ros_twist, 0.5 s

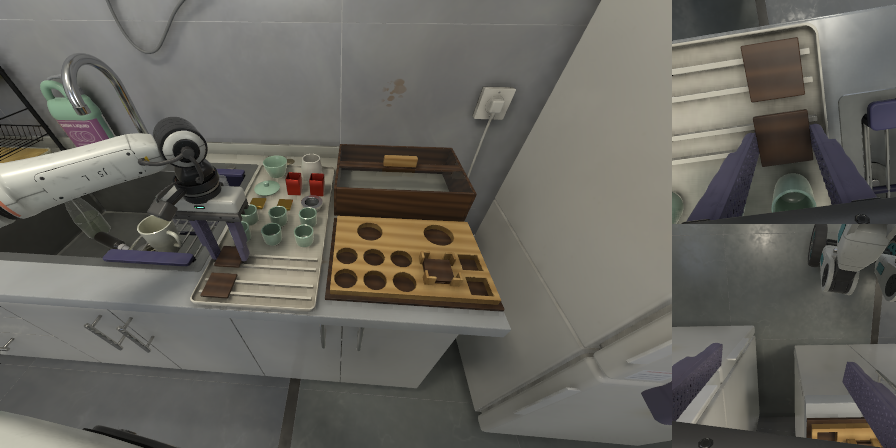R 270 -320 1000, 0 0 -100, 0 100 0, 128. L 451 332 833, 0 0 -100, -16 99 0, 55. Base. Camera 150 19 1272, 70 17 -69, 23 -97 0

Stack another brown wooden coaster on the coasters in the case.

right_twist: {linear: {x: 0.000, y: 0.000, z: 0.000}, angular: {x: 0.00, y: 0.00, z: 0.00}}
right_gripper: {position: 0.128}
left_twist: {linear: {x: 0.023, y: -0.166, z: 0.063}, angular: {x: 0.00, y: 0.00, z: 0.00}}
left_gripper: {position: 0.045}
cmd_vel: {linear: {x: 0.000, y: 0.000}, angular: {z: 0.000}}
